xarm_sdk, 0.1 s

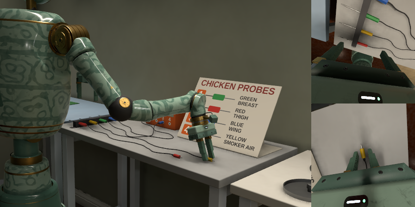R 338 -657 17, -4 -34 -94, -99 12 0, 28. L 405 79 152, 0 1 -100, 0 -100 -1, 110. Base. Camera -872 -1364 461, 77 61 -17, 62 -78 1
right.set_servo_cartesian([338.0, -656.6, 16.9, -179.8, -19.7, -96.8])
right.set_gripper_position(220)
left.set_servo_cartesian([404.7, 78.7, 151.8, -179.6, 0.2, 0.0])
left.set_gripper_position(850)
base.move(0.0, 0.0, 0.0)

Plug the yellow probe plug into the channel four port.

right.set_servo_cartesian([337.8, -655.9, 11.5, -179.8, -19.7, -96.8])
left.set_servo_cartesian([404.9, 78.9, 151.7, -179.6, 0.2, 0.0])
